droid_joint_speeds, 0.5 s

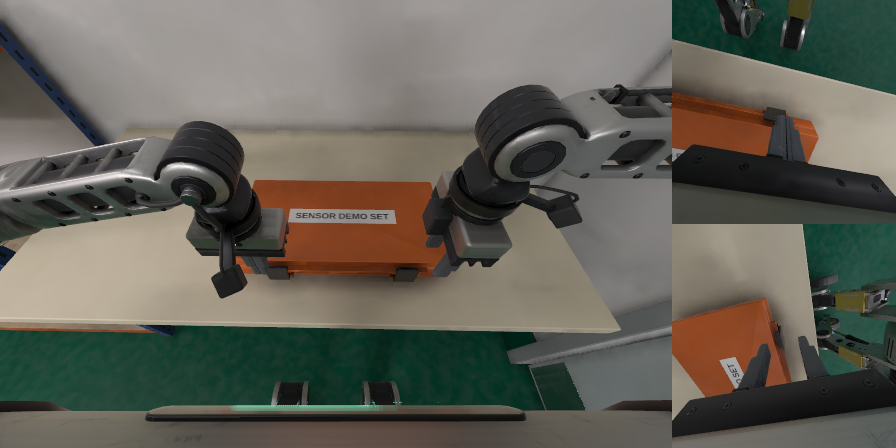R joints 93 51 -97 136 88 -85 -4, 297 -156 133, 0 1 -100, -100 2 0, 40. L joints 66 42 -76 134 -105 101 87, 294 122 104, 1 0 -100, 2 100 0, 0. Torso joints 423. Base. Head 0 54. Camera 113 0 466, 59 0 -81, 0 -100 0

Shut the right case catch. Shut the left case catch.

[0.07, 0.05, 0.05, -0.02, 0.11, -0.06, -0.07, 0.55, 0.26, 0.14, 0.11, -0.02, 0.34, 0.04, -0.11, 0.55, 0.003, 0.000, 0.000, 0.000, 0.00, 0.00]
